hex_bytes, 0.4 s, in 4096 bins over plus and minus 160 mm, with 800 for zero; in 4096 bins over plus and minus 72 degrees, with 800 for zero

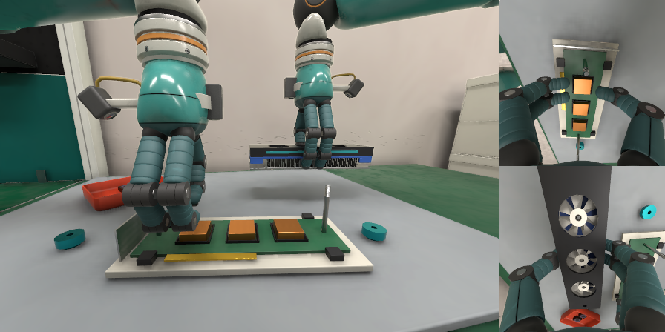R 106 50 325, 0 100 1, 2 1 -100, 49, tips 0 -34 145, 12 32 147, -12 32 146. L -68 93 181, 1 100 0, -5 0 100, 34, tips 0 27 130, 12 -24 131, -12 -24 131. Base. Camera 141, 0 21 98, 100 0 0

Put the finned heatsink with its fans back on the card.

6559FC6A7800800800BB5800800800800800800800800800B8C8216E4800800800B4B800800800800800800800800800800800800
